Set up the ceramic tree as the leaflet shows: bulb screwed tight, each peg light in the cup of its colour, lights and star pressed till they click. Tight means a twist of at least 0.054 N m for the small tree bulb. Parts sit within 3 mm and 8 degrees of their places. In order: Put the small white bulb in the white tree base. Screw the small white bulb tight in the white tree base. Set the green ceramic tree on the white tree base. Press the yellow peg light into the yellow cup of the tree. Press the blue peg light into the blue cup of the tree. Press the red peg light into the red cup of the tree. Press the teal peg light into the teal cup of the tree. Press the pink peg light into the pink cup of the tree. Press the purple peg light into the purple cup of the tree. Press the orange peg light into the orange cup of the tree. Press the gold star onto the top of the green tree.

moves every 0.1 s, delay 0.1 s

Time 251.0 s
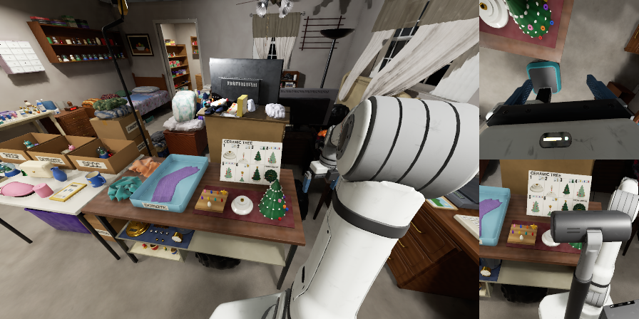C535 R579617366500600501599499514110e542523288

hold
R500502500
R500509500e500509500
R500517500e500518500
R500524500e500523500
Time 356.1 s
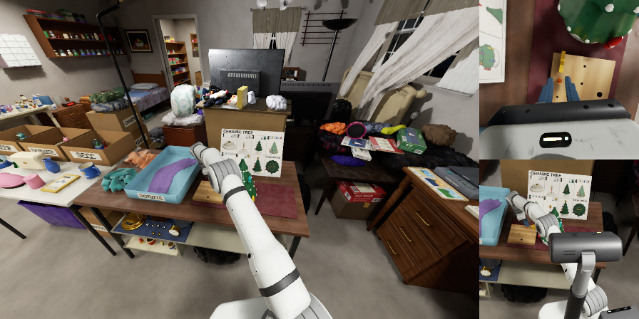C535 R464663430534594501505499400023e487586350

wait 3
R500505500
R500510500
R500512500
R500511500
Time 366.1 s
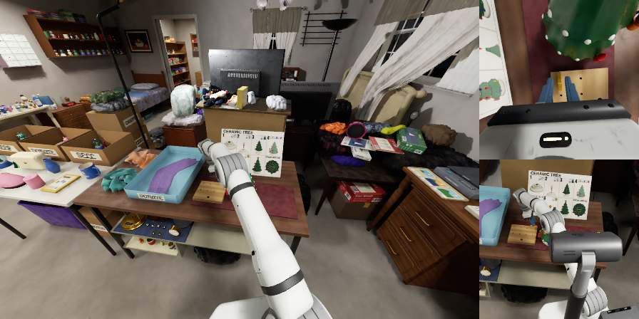C535 R475660428534594494484500401023e492581350

R500514500
R500511500
R500510500
hold
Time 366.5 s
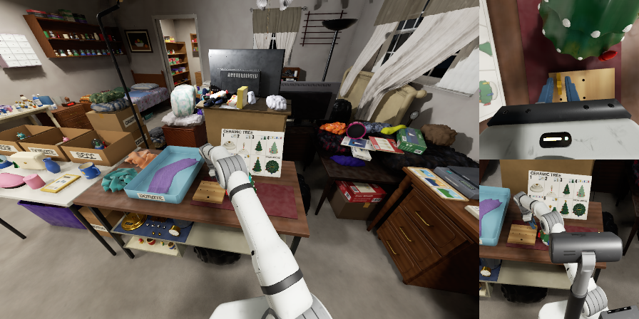C535 R475667428534594494484500401023e492583351

hold
hold
R500500500500500500477
hold
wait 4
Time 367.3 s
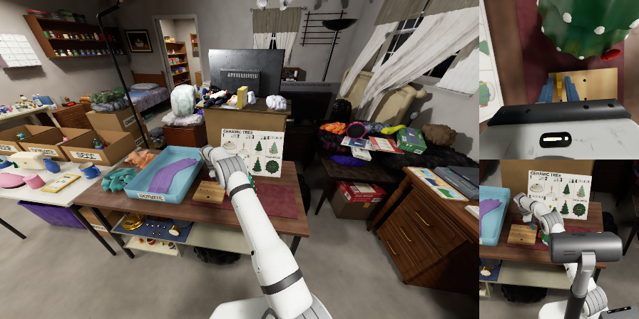C535 R475668428534594494484500401023e492584352

hold
hold
hold
hold
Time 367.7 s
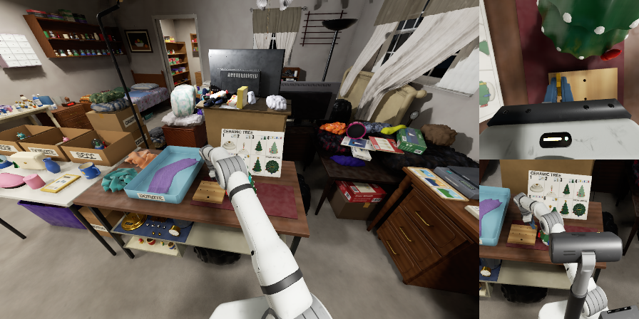C535 R475668428534594494484500401007e492584352

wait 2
R500489500500501500500
R501476499
R503463496501501500500
R505456493500502500500
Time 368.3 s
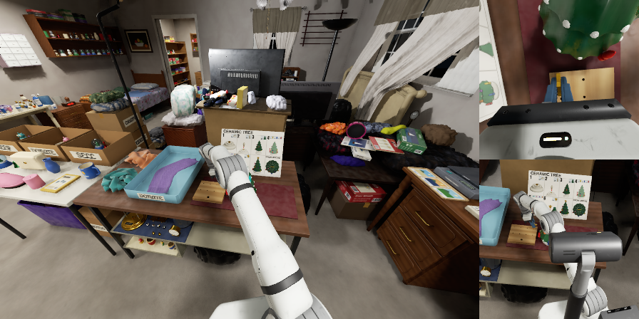C535 R475664428534594494483500401007e492582351

R508452490500503500500
R511451487499504500500
R513451485500504500500
R514452484500503500500
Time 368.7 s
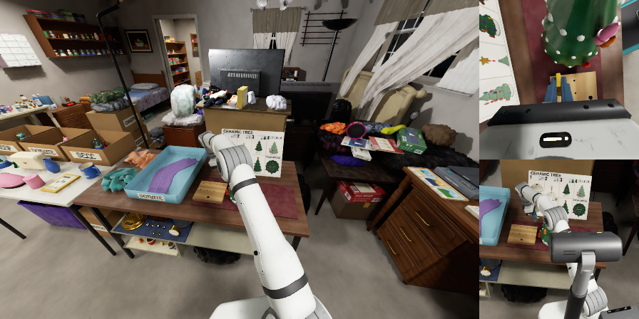C535 R479644424533594493479500402007e496569345

R517453484499503500500
R519453486499503500500
R521454487500504499500
R523454487500504499500
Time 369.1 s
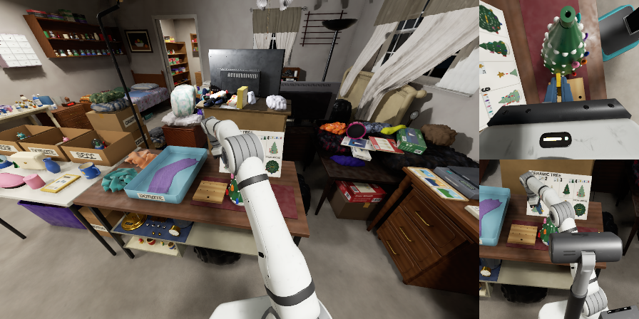C535 R486624418533594492475500403007e501556338

R524455487500503500500
R526458488499503500500
R526466489499503500500
R523477490500503499500
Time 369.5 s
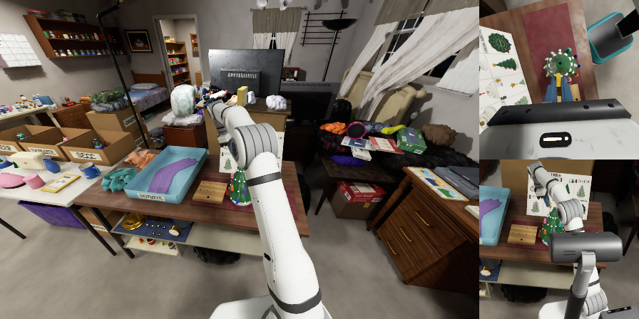C535 R496605412532594490470500405007e508547331

R517491492500502499500
R510501495500501500500
hold
R502502500
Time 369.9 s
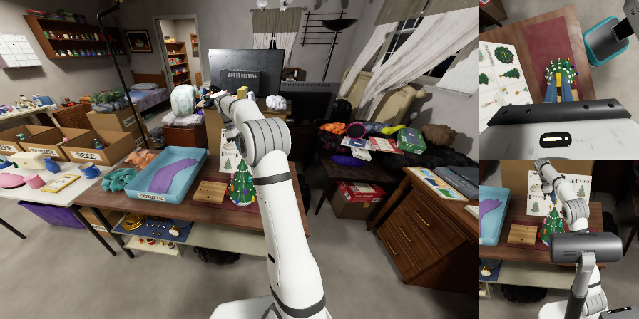C535 R503600409532594489467500406007e512542327

hold
hold
hold
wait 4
R499503500
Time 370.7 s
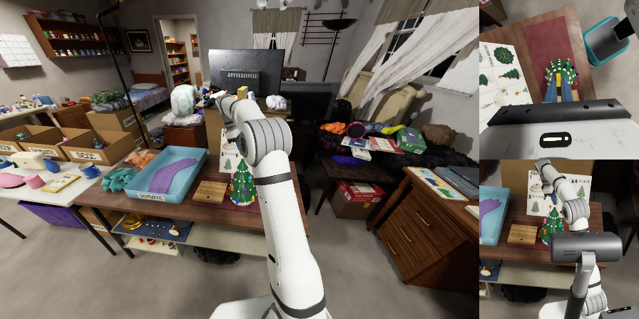C535 R504601409532594489467500406007e512542327

R499507500
R500507500
R500505500
R500505499
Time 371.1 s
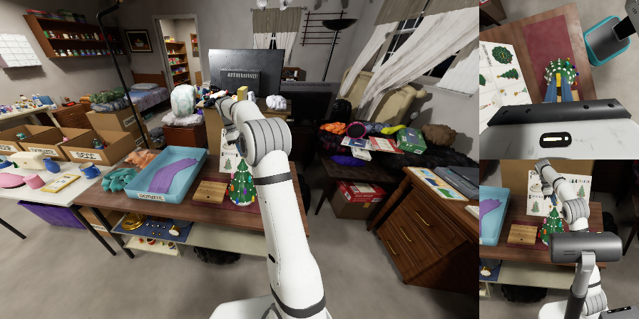C535 R504603409532594489467500406007e512542327

R500505499
R500503500
hold
hold
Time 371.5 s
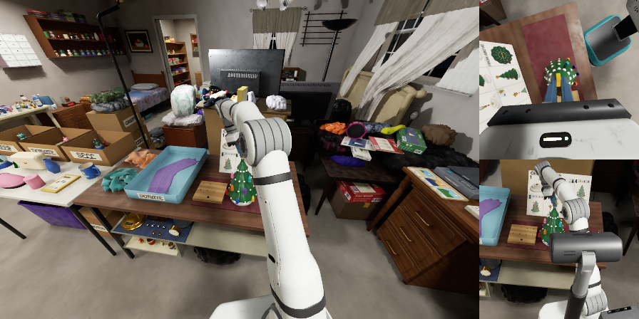C535 R504605409532594489467500406007e512542327

hold
R500502500
R500504500
R499505500
R499504500
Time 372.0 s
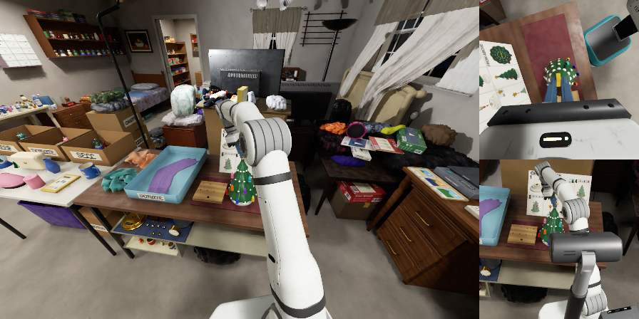C535 R504606409532594489467500406007e512542327

R499504500
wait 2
R499502500
R499501500
R499500500
R499499500
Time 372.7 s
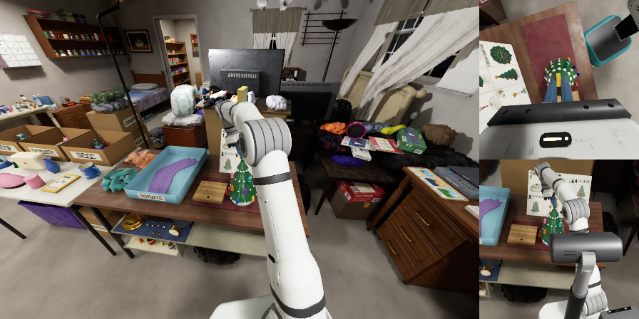C535 R504606409533594489467501406007e512542327

hold
hold
R500500500
R500501500500500500516
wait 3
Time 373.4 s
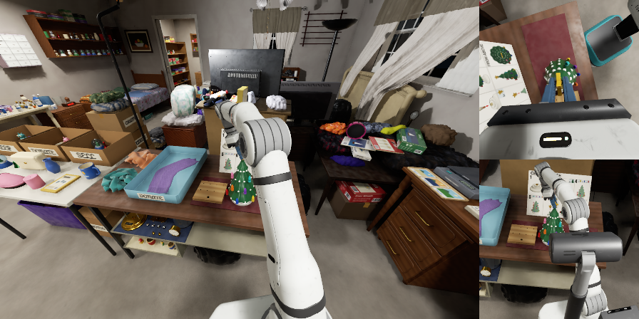C535 R504606409533594489467501406019e512542327

R499499500500500501540
R491493503500499501540
R481485506500497500538
R473480505499492499500
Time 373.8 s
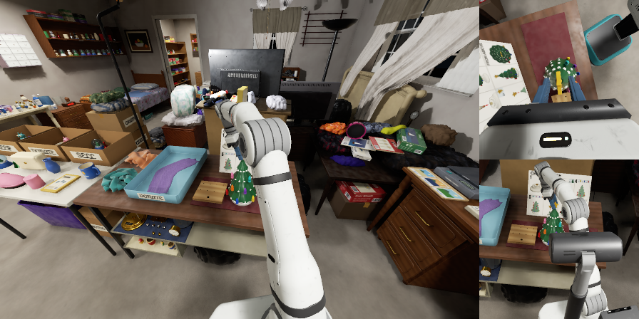C535 R502605409532594489467500405041e511543328

R469478501499487500500
R472480496500485500500
R476484491501483500500
R479487489500482500500
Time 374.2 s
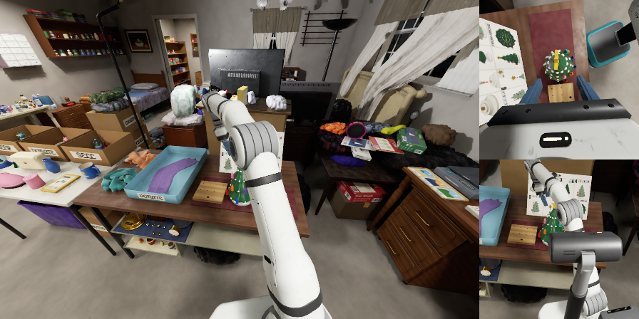C535 R490597410534594494483500401070e506545328

R480488489500483500500
R480488489500483500500
R480489489500483500500
R483490491500486501500
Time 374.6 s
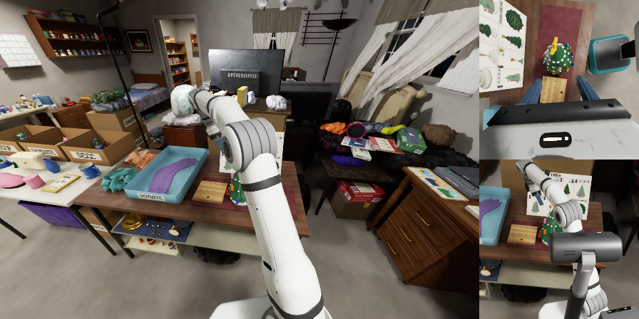C535 R481592405535594503509500400070e503540321

R487492493499489501500
R491495495500492500500
R494496496500495500500
R497498498
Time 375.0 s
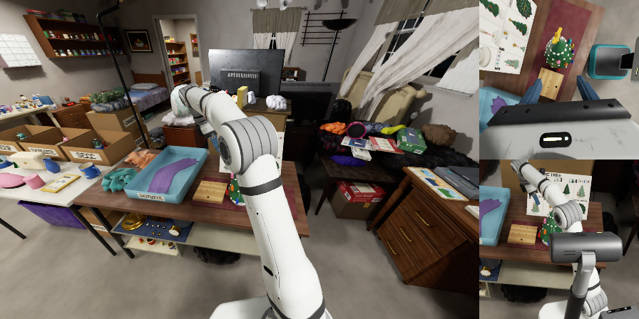C535 R476588402533594509526500404070e502538317

R500499500500499500500
hold
hold
R500500500
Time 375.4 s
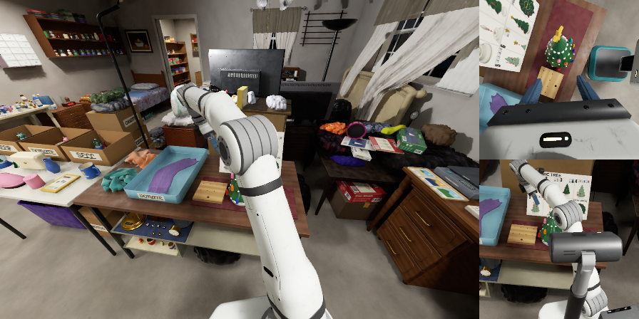C535 R475588402533594510529500404070e502538316

hold
hold
hold
hold
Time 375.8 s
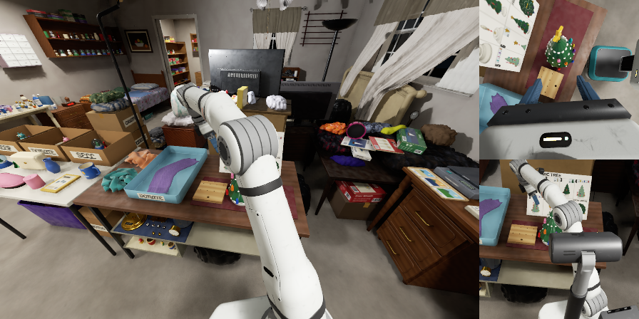C535 R475588402533594510529500404070e502538316

hold
hold
hold
hold
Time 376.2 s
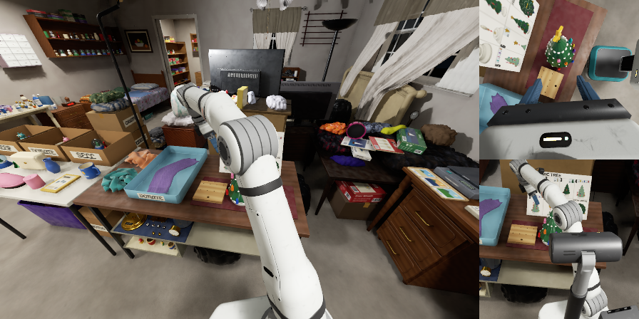C535 R475588402533594510529500404070e502538316

done
